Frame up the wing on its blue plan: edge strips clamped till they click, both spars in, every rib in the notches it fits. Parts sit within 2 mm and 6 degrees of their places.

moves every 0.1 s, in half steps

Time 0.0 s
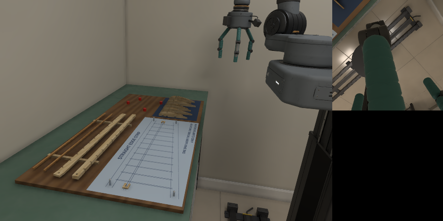C520 R583533519500600500520500598128e601424474

hold
R500504500
R500518500e500518500
R500534500e500536500
R500546500e500544502
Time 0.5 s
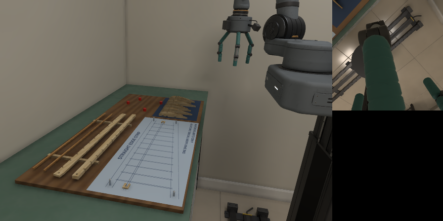C520 R583538519500600500520500598128e601428475

R500552500e497542505
R500550500e497542505
R500542500e500540500
R500536500e503540496
R500538500e503542496
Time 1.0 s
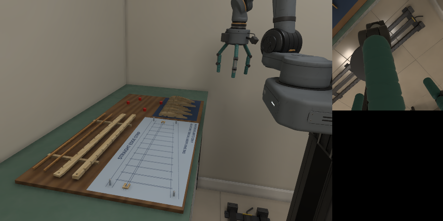C520 R583550519500600500520500598128e601439476

R500532500e503542495
R500520500e504530493
hold
hold
R500500500
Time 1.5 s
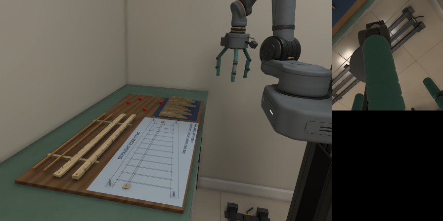C520 R583554519500600500520500598128e601445474

hold
R500500500500500500460
R493500494500502500460
R480500488500502500460
R456502475500506500460
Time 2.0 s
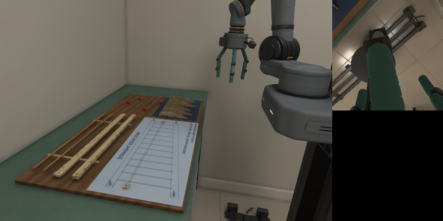C520 R580554517500600500522500598109e600445474

R431500459500510500460
R415500448500510500460
R408500442500512500460
R406500442500512500460
R405500444498512502468
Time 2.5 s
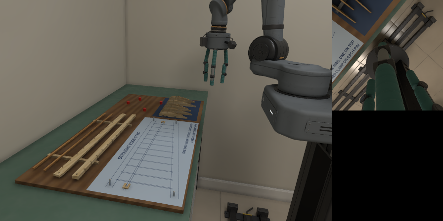C520 R556554503501600501532499595063e589445467

R405500444498512502500
R407500444500512502500
R406502442500512502500
R404500442500514502500
R406500442500514502500
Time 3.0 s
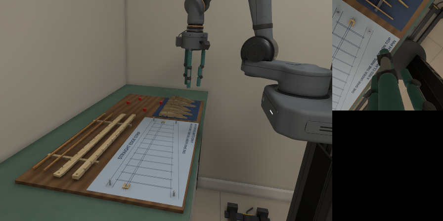C520 R530554488501600500544499590045e573446463

R405500444500512502500
R407500444500512502500
R405500444498512502500
R407500444500512502500
R407500444500512502500
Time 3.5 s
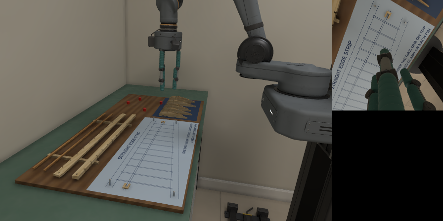C520 R505554472501600500554499584045e554449457

R406500442500512502500
R405500444500512502500
R405506444500512502500
R409516445500512502500
R416536450500512502500
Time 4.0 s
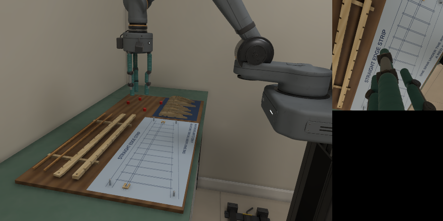C520 R479556457501600500564499577045e534457449

R425560456500510502500
R443578468501506504500
R463588480501504504500
R481576492
R492554500
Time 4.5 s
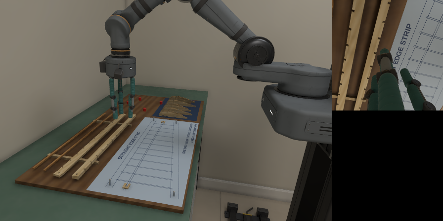C520 R468576450501600500567499574045e518470444

R500530502
hold
hold
R500500500
hold
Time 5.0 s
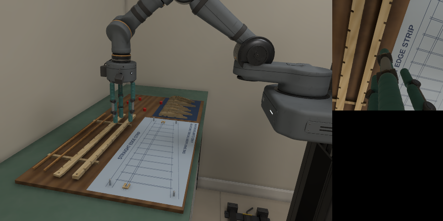C520 R468579451500600500567500574045e517471445

R493510496
R482522490
R465544483
R452566476
R458566477
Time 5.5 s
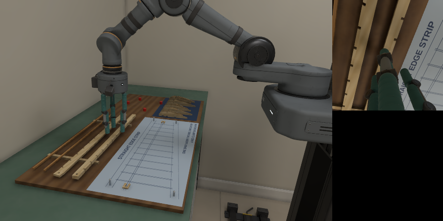C520 R460590446501600500567500574045e510481442

R474554487
R490530498500500502500
R498512500
hold
R500500500500500500477
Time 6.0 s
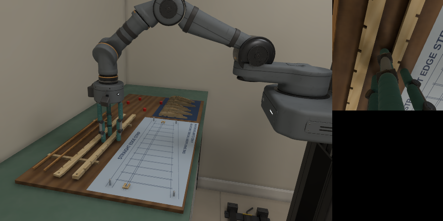C520 R458596445500600500567500574045e506488441

hold
hold
hold
hold
hold
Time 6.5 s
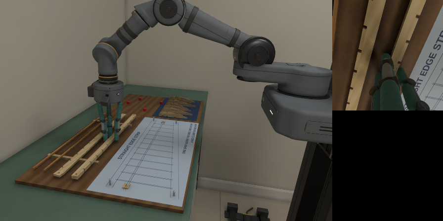C520 R458595446500600500567500574028e506488441

hold
hold
hold
R500494500
R500488500
R509478498
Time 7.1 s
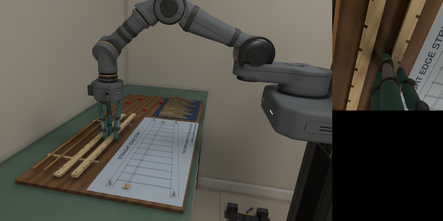C520 R458594446500600500567500574028e506487441

R524468495
R547472491498500500500
R572486486
R583498484498500500500
R581500484496500499500
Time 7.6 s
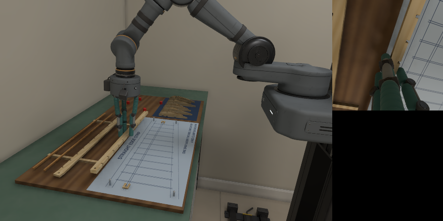C520 R474589442499600499567502574028e514473441

R564502489
R540504494
R519506498
hold
hold
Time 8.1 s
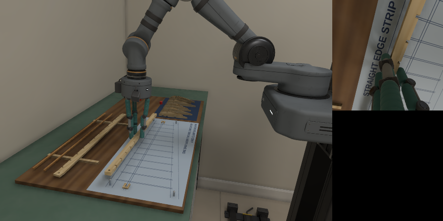C520 R481590441500600497567502574028e518469441

hold
R500500498
R500506498
R500510498500498500500
R498510500
R498506500
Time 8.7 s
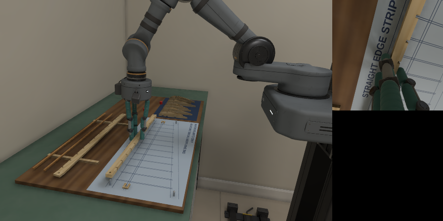C520 R481592440500600497567502575028e517470441

R498504498
hold
R500502500
R502502500
R502506500502500500500
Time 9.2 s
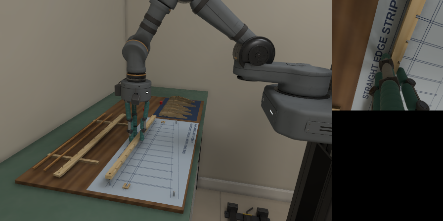C520 R481592440500600497567502575027e517471440

R500508500
R498508500504500499500
hold
R500502500
R502502500
